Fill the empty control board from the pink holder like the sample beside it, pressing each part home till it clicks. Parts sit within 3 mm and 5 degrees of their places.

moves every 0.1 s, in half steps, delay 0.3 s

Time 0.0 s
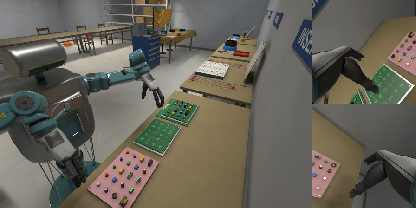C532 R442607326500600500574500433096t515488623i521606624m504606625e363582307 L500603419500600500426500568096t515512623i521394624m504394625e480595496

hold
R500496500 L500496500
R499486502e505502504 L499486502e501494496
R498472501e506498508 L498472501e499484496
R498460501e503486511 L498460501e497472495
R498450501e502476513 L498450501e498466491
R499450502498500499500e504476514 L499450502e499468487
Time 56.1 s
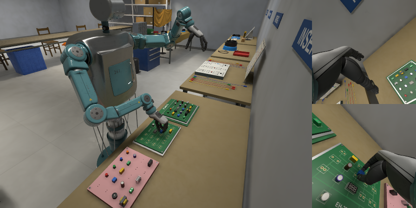C532 R516663431503600498587496451003t515533624i516558625m507545562e435610397 L570559518500600500412500548096t515512623i521394624m504394625e530560581

hold
R498500499
R498502499501500498500
R498504499
hold
R500506500
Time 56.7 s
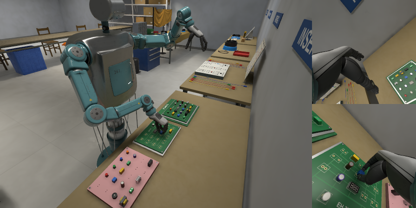C532 R515664431504600498587496451003t515533624i516558625m507545562e435610397 L570559518500600500412500548096t515512623i521394624m504394625e530560581

R500508500
R500508500
hold
hold
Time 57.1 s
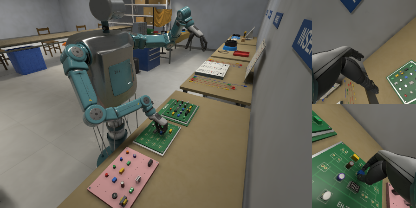C532 R515665430504600498587495451003t515533624i516558625m507545562e434611397 L570559518500600500412500548096t515512623i521394624m504394625e530560581

hold
Rt501506498i501494498
Rt501500500i500499500
Rt500499500i500501500
Rt500499500i500502500
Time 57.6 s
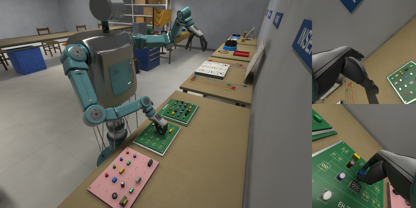C532 R515666430505600498587495451003t515533624i516559625m507545562e434611397 L570559518500600500412500548096t515512623i521394624m504394625e530560581

Rt500498500i500502500
hold
Ri500501500
R500498500i500502500m500499504
R500486500t500499500i500503500
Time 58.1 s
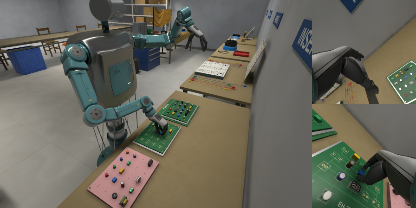C532 R515666430505600498587495451007t515531624i516561625m507545562e434611397 L570559518500600500412500548096t515512623i521394624m504394625e530560581

R497474497i499503500m499499508
R485462485m499500505e493484475
R469458470e476478460
R448468448m500500502e450476448
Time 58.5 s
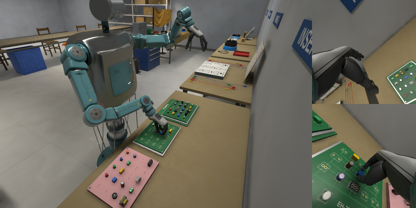C532 R515662430505600498587495451009t515530624i515564625m507543569e434610396 L570559518500600500412500548096t515512623i521394624m504394625e530560581

R430484430m500500502e427472442
R422496424m500500502e413466440
R420500423501500502500m500500502
R422500424m500500502
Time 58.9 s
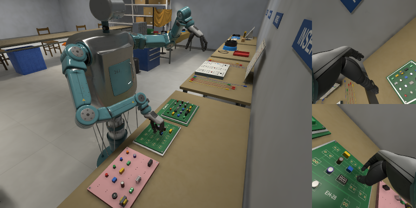C532 R503656418505600498587495451010t515529624i515565625m506543571e425605386 L570559518500600500412500548096t515512623i521394624m504394625e530560581

R422500424m500500502
R422500422
R422502422
R422502422m500501501
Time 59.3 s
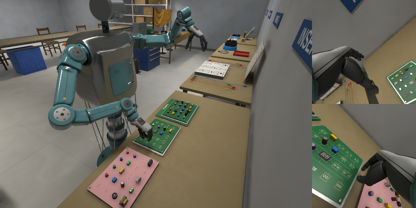C532 R489656405504600499587496451009t515529624i515565625m506543573e405596376 L570559518500600500412500548096t515512623i521394624m504394625e530560581

R422500424
R422500424
R424504424499500502500
R430514430
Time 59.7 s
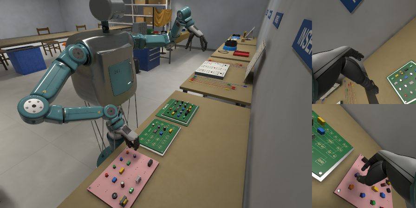C532 R470656386504600499587496451010t515529624i515565625m506544574e388581371 L570559518500600500412500548096t515512623i521394624m504394625e530560581

R444524442
R464536465
R482544484
R495538496
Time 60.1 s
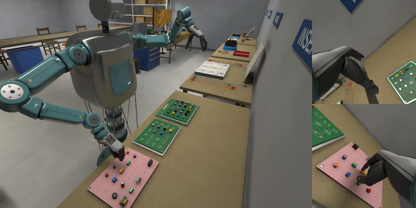C532 R458659374503600498587496451010t515529624i515565625m506544574e378569370 L570559518500600500412500548096t515512623i521394624m504394625e530560581

R501526498
R502512501
hold
hold
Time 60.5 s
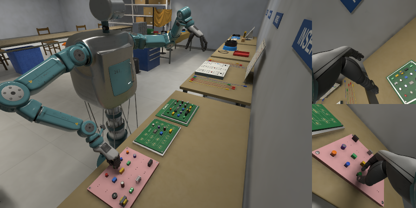C532 R456666372503600499587497451010t515529624i515565625m506544574e379572371 L570559518500600500412500548096t515512623i521394624m504394625e530560581

R500502500t500501500i500498500
Rt500504500i500496500
R499502502
Ri501496500
Rt500503500i501496500
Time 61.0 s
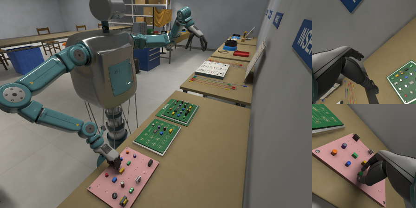C532 R456667372503600498587497451007t515531624i515563625m506544574e379573371 L570559518500600500412500548096t515512623i521394624m504394625e530560581

Ri501496500
Rt500503500i500496500
Rt500501499i500498499
Rt501506498i501493497m500500497
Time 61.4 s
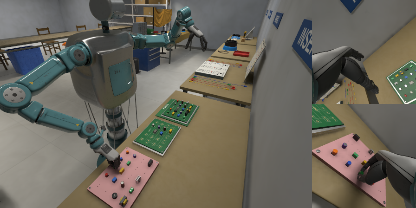C532 R456667372503600498587497451003t515534624i516559626m506544575e379573371 L570559518500600500412500548096t515512623i521394624m504394625e530560581

R501498498t501511496i502489495
R500488500t501512496m500500497
R501476502i501490497m500500497
R506458510m500500497
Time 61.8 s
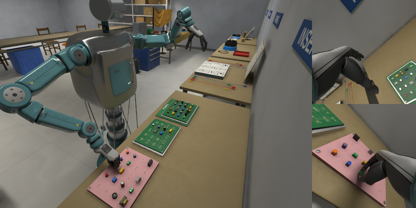C532 R456667372503600498587497451001t515534624i516557625m506544572e379573371 L570559518500600500412500548096t515512623i521394624m504394625e530560581

R514444523t501511497m500500497
R532450549m500500497
R548468574500502500500e530536498
R556484589m500500497e546558499
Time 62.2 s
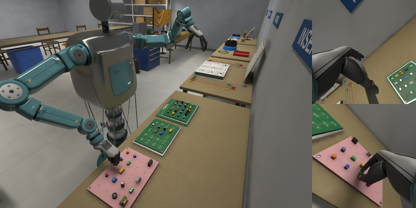C532 R457659374503600498587497451001t515535623i516558625m507544569e378568370 L570559518500600500412500548096t515512623i521394624m504394625e530560581

R557494591
R557500593i502489496m500500497
R557502593500502500500
R557500591
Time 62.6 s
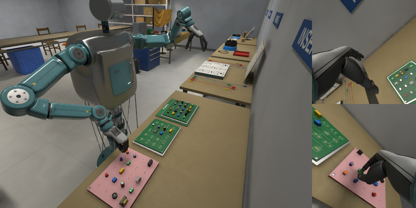C532 R468655391503600498587496450001t515535624i516558625m507544566e386579371 L570559518500600500412500548096t515512623i521394624m504394625e530560581

R556502589m500501498
R550508581e572566539
R541518568498502499500e561554540
R527530543e539538532
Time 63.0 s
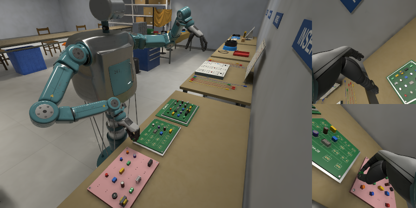C532 R480655410503600498586496449001t515535624i516558625m507545564e401596377 L570559518500600500412500548096t515512623i521394624m504394625e530560581

R512540522
R504536507
R499524502
R500512500
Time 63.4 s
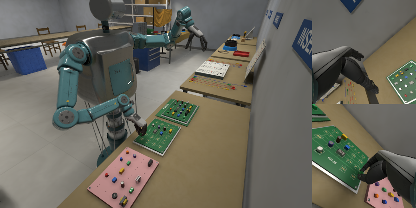C532 R486661420503600497586496449001t515535624i516558625m507545563e410605384 L570559518500600500412500548096t515512623i521394624m504394625e530559581

hold
hold
hold
R499500502502494499500
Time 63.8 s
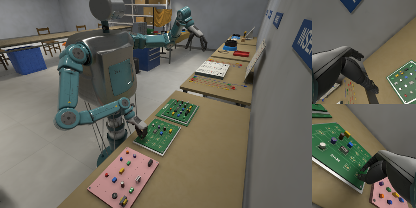C532 R486664421503600497586496449001t515535624i516558625m507545563e410606385 L570559518500600500412500548096t515512623i521394624m504394625e530559581

R498500501502490499500
R498502499502492501500
hold
R500504500
R500508500
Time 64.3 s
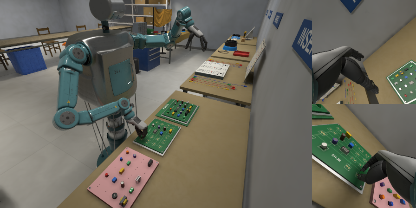C532 R486664421504600499588496452001t515535624i516558625m507545563e408605383 L570559518500600500412500548096t515512623i521394624m504394625e530559581

R498514499
R496516499
R496516501
R494518500500500500500
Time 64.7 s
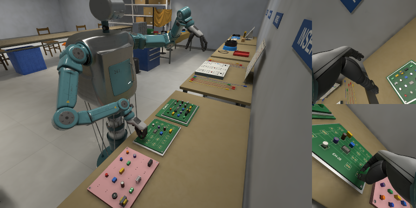C532 R486665421503600499588496453001t515535624i516558625m507545563e408605384 L570559518500600500412500548096t515512623i521394624m504394625e530559581

R496508499
R501500498
R502498499
R500500500
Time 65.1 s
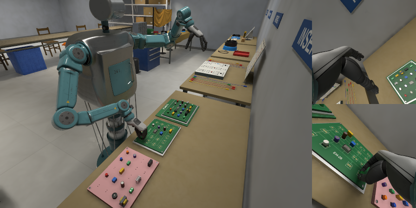C532 R486666421505600499588495453001t515535624i516558625m507545563e408606384 L570559518500600500412500548096t515512623i521394624m504394625e530559581

hold
hold
R500500500t501505498i501495498
R500498500t500499500i500499500
Ri500501500
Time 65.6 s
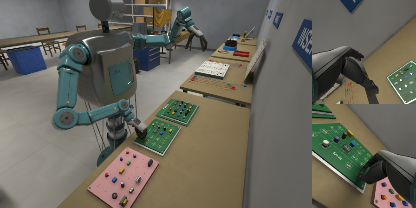C532 R486666421504600499588496453003t515534624i516559625m507545563e408606384 L570559518500600500412500548096t515512623i521394624m504394625e530559581

Rt500499500i500501500
Rt500498500i500502500
Rt500497500i500503500
Rt500491500i499509500m500498503
R500498500i499509500m500499503
R500486500m500499508
R499474496
R497460474m500500506
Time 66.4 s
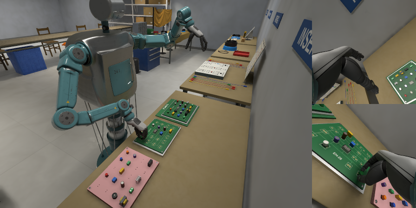C532 R486666421504600499588496453012t515528624i516565625m507544564e408606384 L570559518500600500412500548096t515512623i521394624m504394625e530559581

R493456450i500501500m500499503e484456462
R492468419m499500502e469440456
R487486399m499500502e456436458
R487496386500502500500e452436465
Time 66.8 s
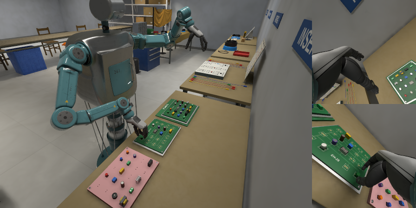C532 R485659417504600499588496453018t515524624i515570625m507544571e406601380 L570559518500600500412500548096t515512623i521394624m504394625e530560581

R487498386e456440471
R485500384m500500501e460442478
R485500385
R485498385500502500500
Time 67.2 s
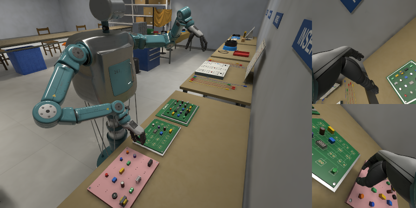C532 R483656396504600499588496452018t515524624i515571625m506543574e397588372 L570559518500600500412500548096t515512623i521394624m504394625e530560581

R487500386
R487500386
R487500386
R485500385
